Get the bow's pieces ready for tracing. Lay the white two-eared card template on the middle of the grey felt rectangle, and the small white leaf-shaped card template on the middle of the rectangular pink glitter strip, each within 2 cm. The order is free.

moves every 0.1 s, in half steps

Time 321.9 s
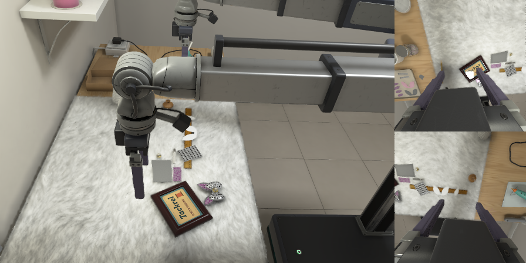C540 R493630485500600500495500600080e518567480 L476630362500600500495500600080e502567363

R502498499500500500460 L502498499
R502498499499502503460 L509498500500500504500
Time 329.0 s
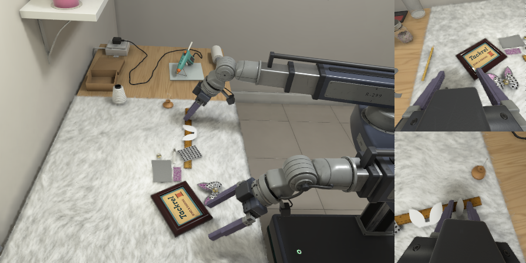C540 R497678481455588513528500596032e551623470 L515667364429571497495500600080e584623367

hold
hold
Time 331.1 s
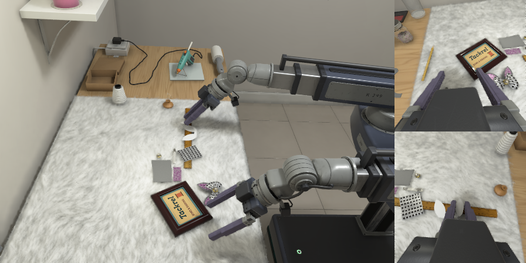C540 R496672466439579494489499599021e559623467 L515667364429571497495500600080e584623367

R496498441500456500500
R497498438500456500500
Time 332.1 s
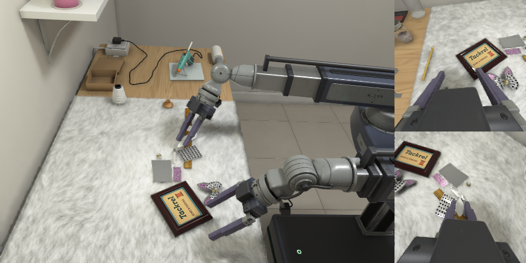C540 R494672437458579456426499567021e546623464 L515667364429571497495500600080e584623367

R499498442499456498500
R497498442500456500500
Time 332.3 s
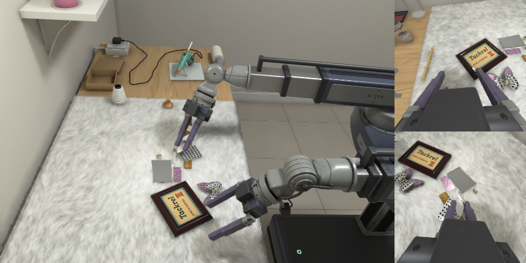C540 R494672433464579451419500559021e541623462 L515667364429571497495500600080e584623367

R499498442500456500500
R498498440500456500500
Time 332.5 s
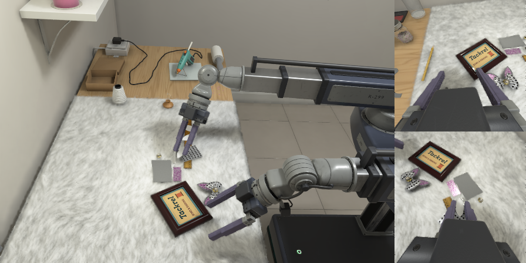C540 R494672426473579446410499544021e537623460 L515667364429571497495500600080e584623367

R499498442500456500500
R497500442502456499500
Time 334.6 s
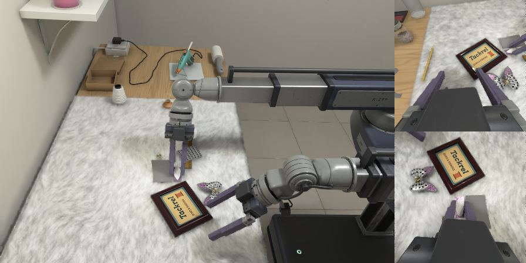C540 R493678410498588452400500504021e519623442 L515667364429571497495500600080e584623367

hold
hold
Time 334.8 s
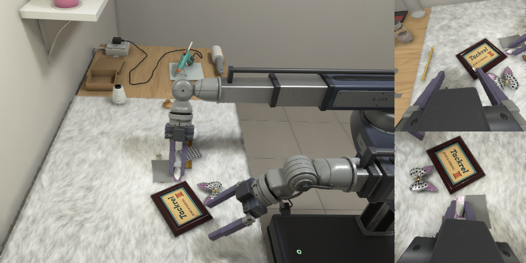C540 R493678410499588452400500504022e518623442 L515667364429571497495500600080e584623367

hold
hold
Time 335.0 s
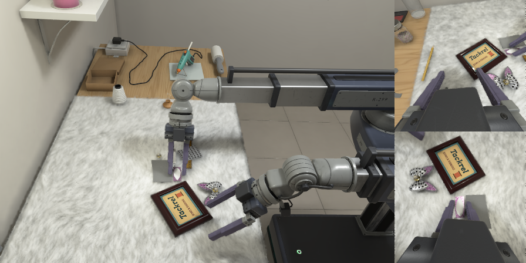C540 R493678410499588452400500504029e518623442 L515667364429571497495500600080e584623367

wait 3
R500492500494500501500
R501486502490502502500
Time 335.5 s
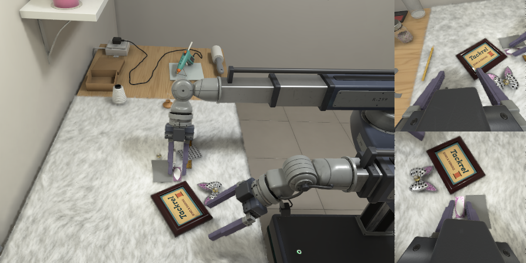C540 R493677410499587452400500503029e518623443 L515667364429571497495500600080e584623367

R502480510484510503500
R503476523481520502510
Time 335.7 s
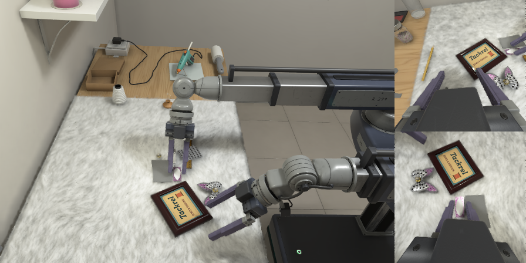C540 R493676410497585447400500506029e520623445 L515667364429571497495500600080e584623367

R506476539483534501500
R505480552486548502500
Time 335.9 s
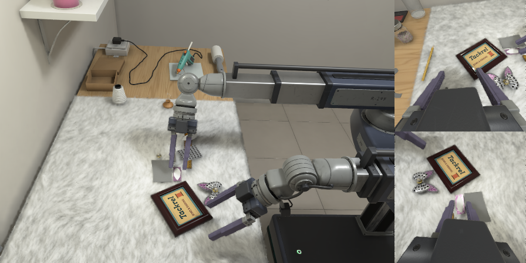C540 R493674414491582443401500515029e524623450 L515667364429571497495500600080e584623367

R508486560492558501500
R508492564496562502500
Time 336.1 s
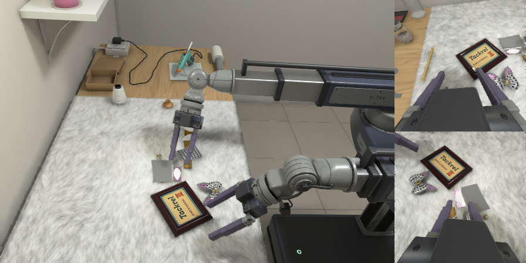C540 R494673419480580443406500534039e531623455 L515667364429571497495500600080e584623367

R509496566500562500500
R508498569501562502500
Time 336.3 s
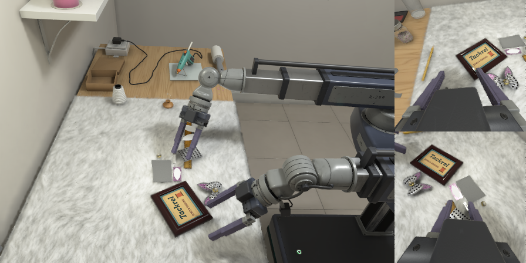C540 R494672425469579448414500552039e539623458 L515667364429571497495500600080e584623367

R508500569502562499500
R507502567504562498500
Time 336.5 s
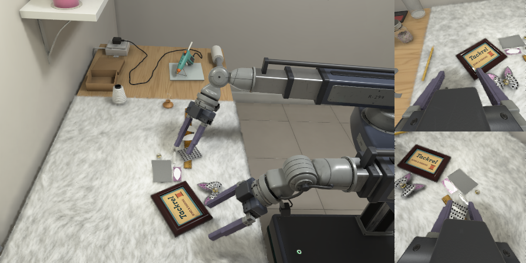C540 R495672432459579455427500568039e546623459 L515667364429571497495500600080e584623367

R508506569505564496500
R508508569504562494500
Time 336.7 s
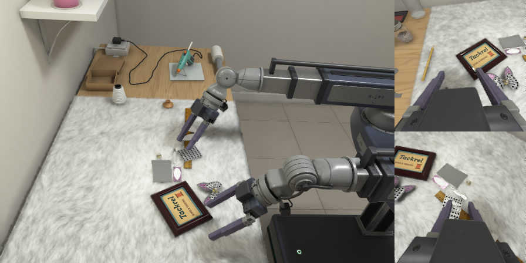C540 R496673437453580463438500579039e552623459 L515667364429571497495500600080e584623367

R509508566503560492500
R507508562503556492500
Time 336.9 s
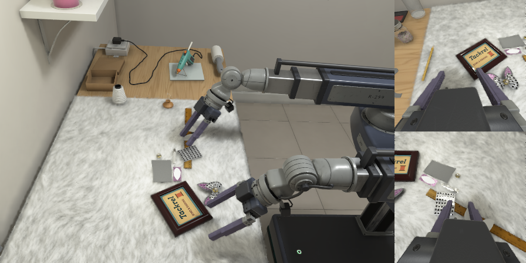C540 R497674443448581474455501589039e555623459 L515667364429571497495500600080e584623367

R507506547504544494500
R505504533502530495500
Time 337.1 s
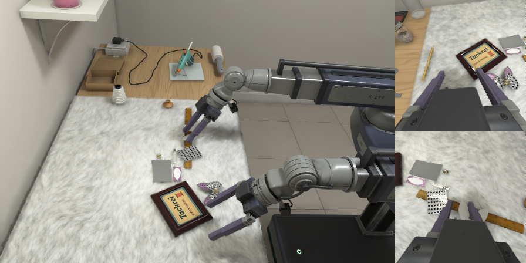C540 R498675449446583484472501596039e556623458 L515667364429571497495500600080e584623367

R503502516501516497500
hold
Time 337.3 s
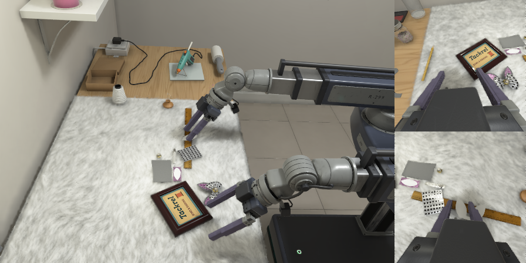C540 R498675452446584489481501598039e557623458 L515667364429571497495500600080e584623367

hold
hold
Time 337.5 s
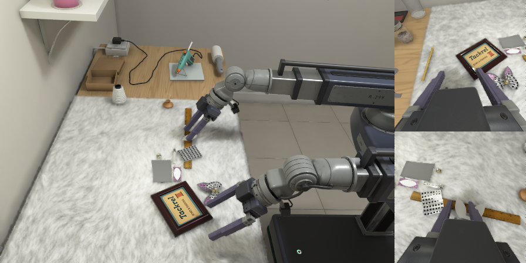C540 R498675452446584490482500598039e557623458 L515667364429571497495500600080e584623367

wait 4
R499502498501500497500
R499506498502500495500
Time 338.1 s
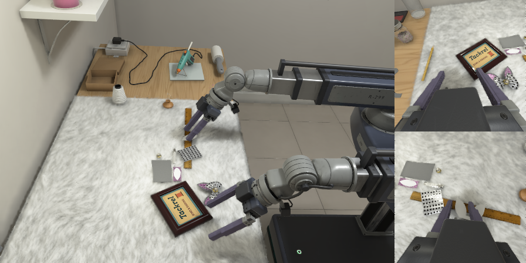C540 R498675452447584490482500598039e556623458 L515667364429571497495500600080e584623367

R498508501503500492500
R500508500502500490500
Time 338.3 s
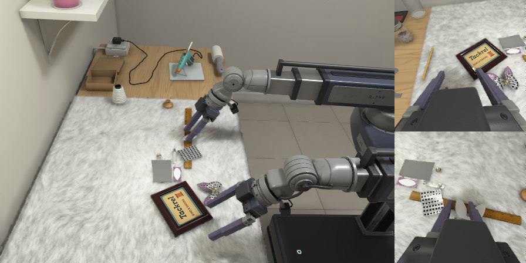C540 R498676452448585491482500598039e555623457 L515667364429571497495500600080e584623367

R500508500500500491500
R500506500501500493500
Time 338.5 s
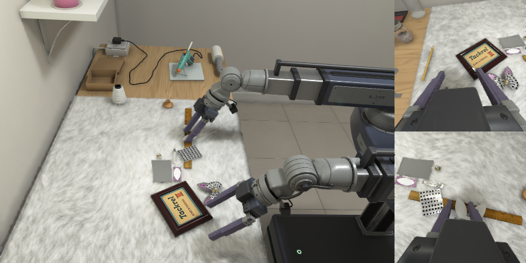C540 R498677452452587491482500598039e553623457 L515667364429571497495500600080e584623367

R501506502501500493500
R500506500501500493500
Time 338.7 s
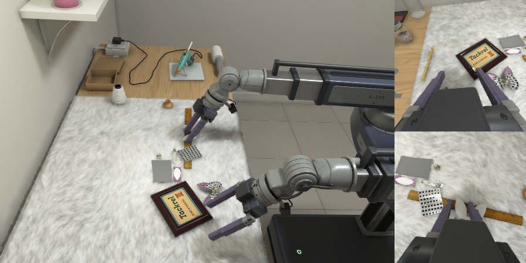C540 R498678452453588492482500598039e552623457 L515667364429571497495500600080e584623367

R500504500501500493500
R500498500501500502500
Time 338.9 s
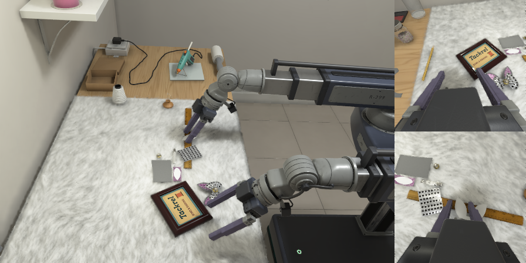C540 R498678452455589492482500598039e551622457 L515667364429571497495500600080e584622367

hold
R500498500499500503500
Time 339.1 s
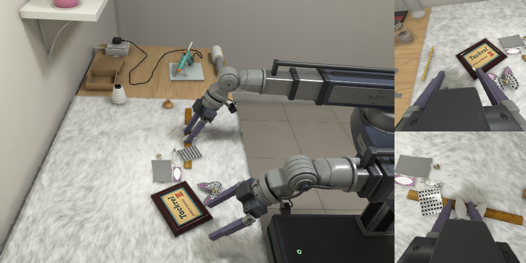C540 R498678452454588492482500598039e552623457 L515667364429571497495500600080e584623367

hold
hold
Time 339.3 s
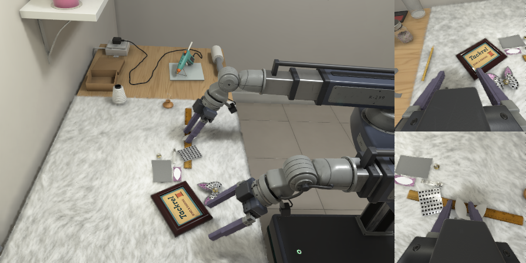C540 R498678452454588492482500598039e552623457 L515667364429571497495500600080e584623367

hold
R500498500500500500490
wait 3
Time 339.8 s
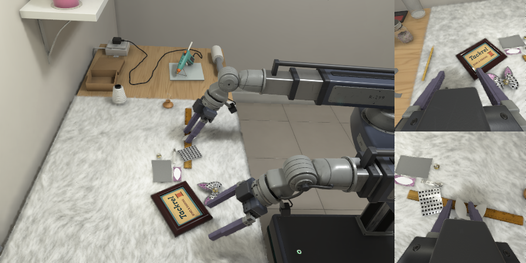C540 R498678452454588492482500598037e552623457 L515667364429571497495500600080e584623367

hold
hold
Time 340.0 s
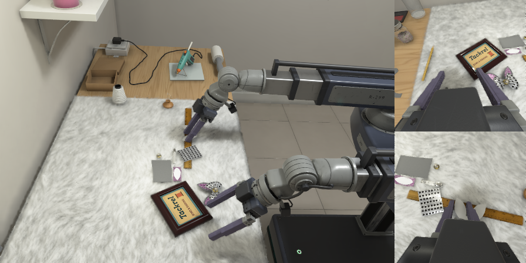C540 R498678452454588492482500598030e552623457 L515667364429571497495500600080e584623367

R500496500499500503500
R500490500499500507500
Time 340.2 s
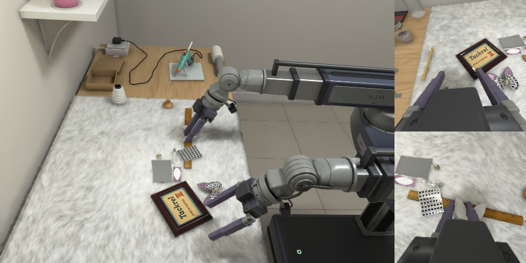C540 R498678452453588491482500598029e552623457 L515667364429571497495500600080e584623367

R500482500497500514500
R502470499497500523500
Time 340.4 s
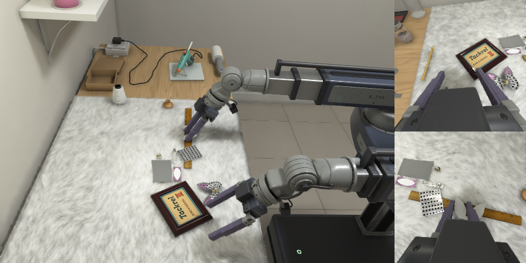C540 R498676452448585491482500598029e554623457 L515667364429571497495500600080e584623367

R503464501494500527500
R503464501494500527500
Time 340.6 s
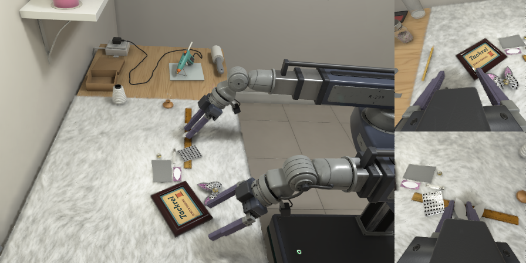C540 R498673452441580489482500598029e559623458 L515667364429571497495500600080e584623367

R501470502495500519500
R500482500498500512500
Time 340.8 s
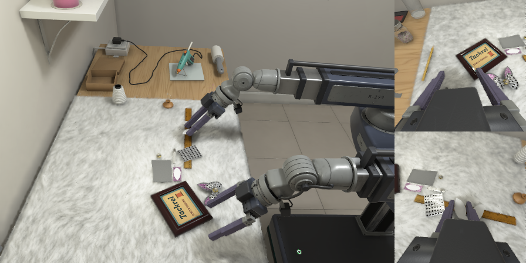C540 R498670452436576488482500598029e563623459 L515667364429571497495500600080e584623367

hold
hold
hold
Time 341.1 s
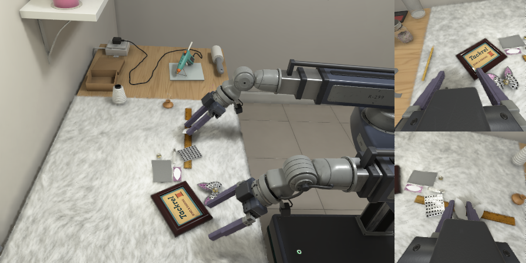C540 R498670452435575488482500598029e563623459 L515667364429571497495500600080e584623367

R495498485
R488498466500498500500
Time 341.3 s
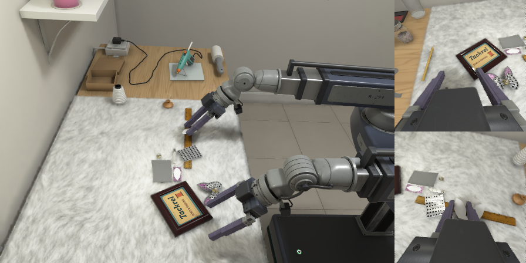C540 R498670452435575488482500598029e563623458 L515667364429571497495500600080e584623367

R476498439500496500500
R468498420500494500500
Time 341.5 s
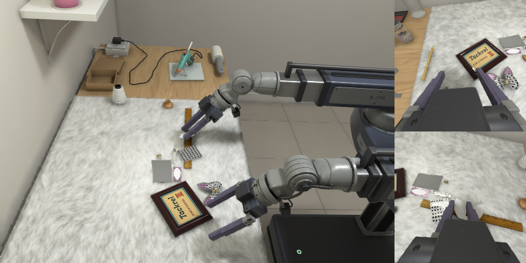C540 R495670445435575487481500598029e561623455 L515667364429571497495500600080e584623367

R463498405500494500500
R460498397500492500500
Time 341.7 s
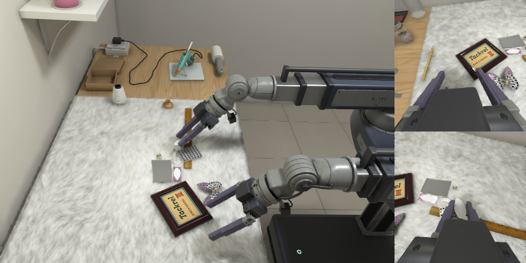C540 R491670435436575486479500598029e557623448 L515667364429571497495500600080e584623367

R459500396499492498500
R457502396499492498500
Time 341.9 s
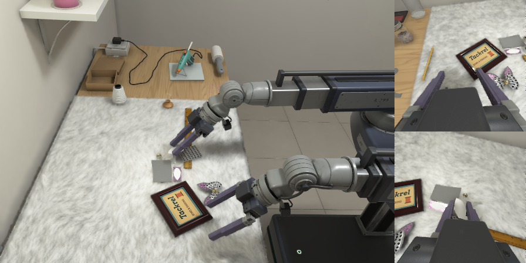C540 R487670426437576484476500597029e553623441 L515667364429571497495500600080e584623367

R459508400501494493500
R462514407502494490500
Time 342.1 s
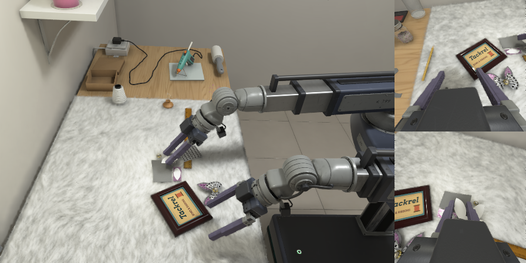C540 R484671418438577484475500597029e547623434 L515667364429571497495500600080e584623367

R470514426502494488500
R480512450502496490500
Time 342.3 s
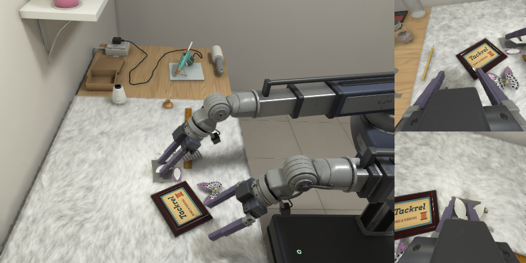C540 R480673409442580483472500596029e542623427 L515667364429571497495500600080e584623367

R491506474
hold
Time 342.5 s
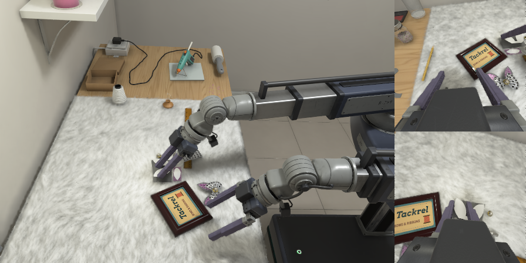C540 R479673407443581484472500596029e539623424 L515667364429571497495500600080e584623367

hold
hold
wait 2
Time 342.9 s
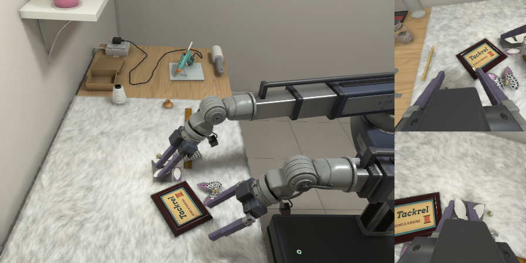C540 R479673407443581483472500596029e539623424 L515667364429571497495500600080e584623367

R501498502
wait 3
R500504500500500496500
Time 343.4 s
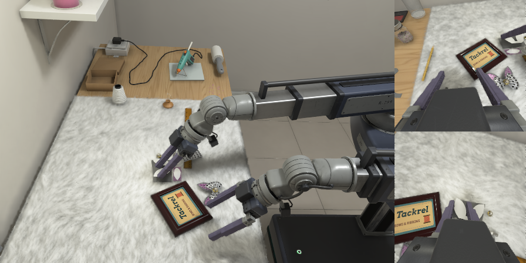C540 R479673407443581483472500596029e539623424 L515667364429571497495500600080e584623367

R500510500502500490500
R498516501504500485500
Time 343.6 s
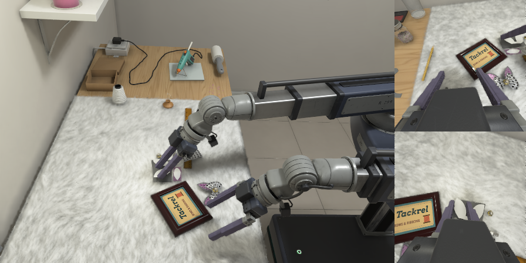C540 R479674407445582484472500596029e537623424 L515667364429571497495500600080e584623367

R500518500505500482500
R500516500504500485500
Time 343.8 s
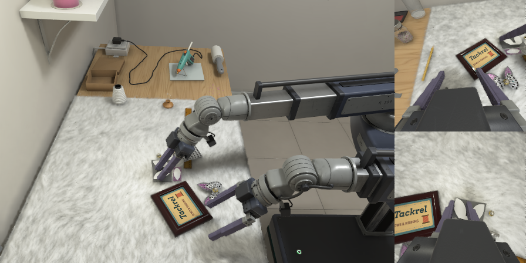C540 R479676407450585485472500596029e535623423 L515667364429571497495500600080e584623367

R500512500503500488508
hold
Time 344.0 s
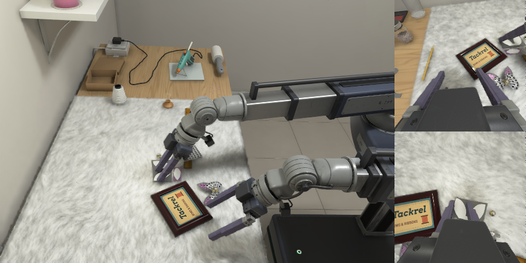C540 R479678407454588486472500596029e532623422 L515667364429571497495500600080e584623367

hold
hold
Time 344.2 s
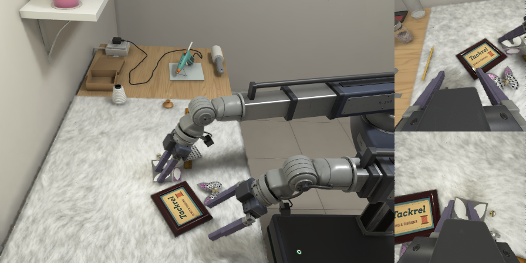C540 R479678407455588486472500596032e531623422 L515667364429571497495500600080e584623367

hold
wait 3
R500494500 L500494500
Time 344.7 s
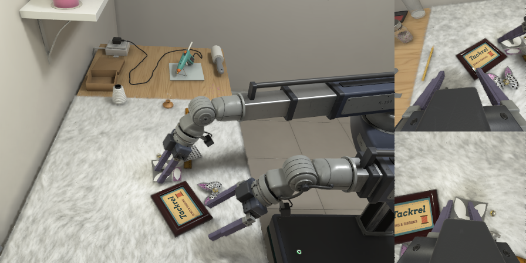C540 R479678407455588486472500596037e531623422 L515667364429571497495500600080e584623367

R500484500e500486500 L500484500e500486500
R500468500e500470500 L500468500e500470500
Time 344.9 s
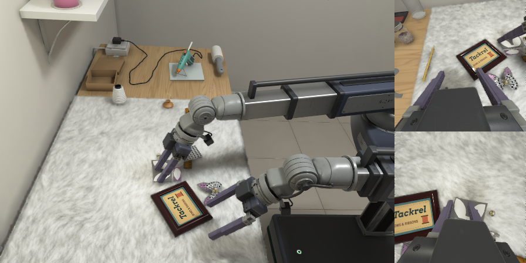C540 R479676407455588486472500596037e531622422 L515666364429571497495500600080e584622367

R503450501e504458500 L500452500e503458501
R503438501e508450503 L501438502e507450501
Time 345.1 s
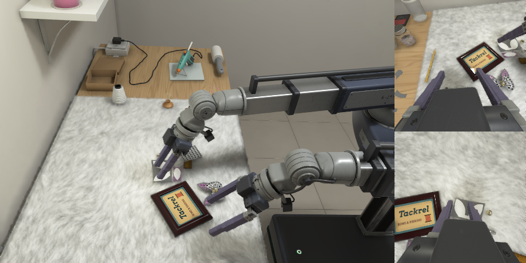C540 R479672407454588486472500596037e532618422 L515661364429571497495500600080e584618367

R503434501e510448502 L503434501e507448501
R500438500e505450502 L503438501e506450499
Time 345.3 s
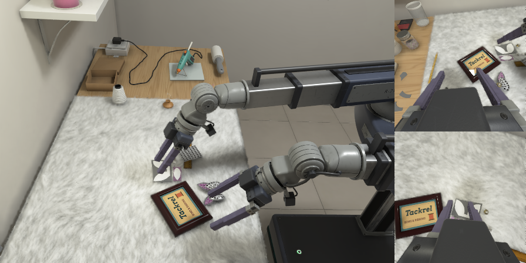C540 R479668407454587486472500596037e532613423 L515657364428570497495500600080e585613367

R500436500e503450501 L500440500e504450498
R500440500e500450500 L500442500e500450500
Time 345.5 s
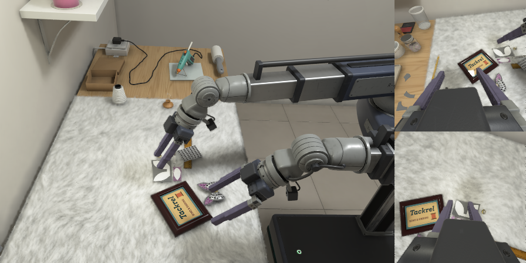C540 R479661407453587486472500596037e533608423 L515650364428570497495500600080e585608367

R500438500e503450501 L500440500e502450499
R500440500e500450500 L500442500e502450499
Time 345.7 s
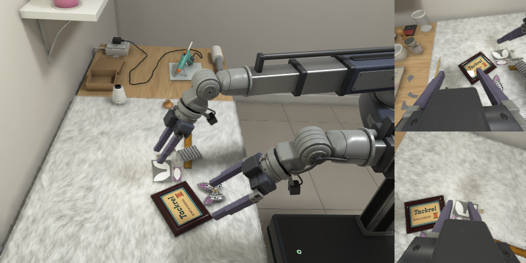C540 R479658407453587486472501596037e533603423 L515646364428570497495500600080e585603367

R500446500e496450500 L500450500e496450500
R500462500e493458499 L500464500e494458501
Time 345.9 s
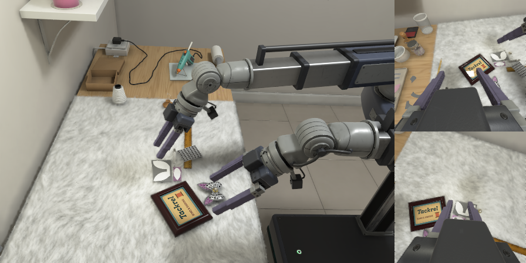C540 R479653407454588486472501596037e532598422 L515642364429570497495500600080e585598367

R500480500
hold
